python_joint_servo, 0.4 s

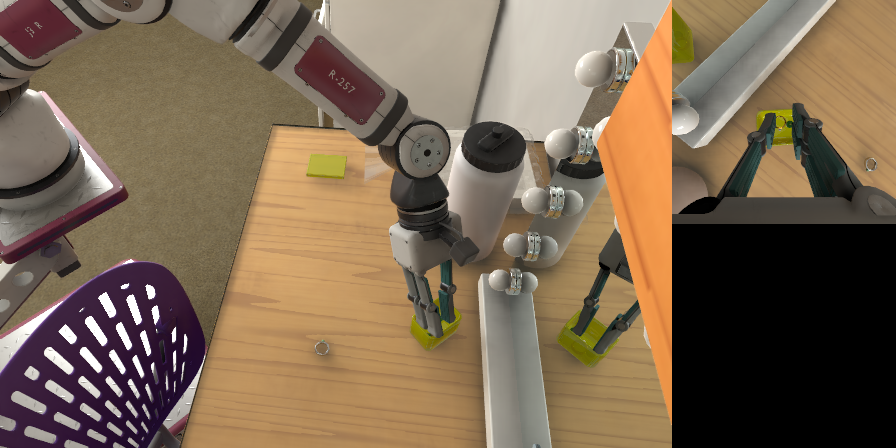R joints 58 53 4 79 -47 39 -102, 617 -627 841, -17 -47 -87, -98 17 10, 21. Torso joints 357. Camera 301 -792 1486, 39 47 -79, 75 -66 -2
arm.servo_j([1.007, 0.931, 0.076, 1.371, -0.814, 0.684, -1.787])
arm.gripper.move(0.021)
torso.move(0.357)

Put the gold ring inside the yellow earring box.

arm.servo_j([1.036, 0.854, 0.134, 1.380, -0.806, 0.759, -1.826])
arm.gripper.move(0.034)
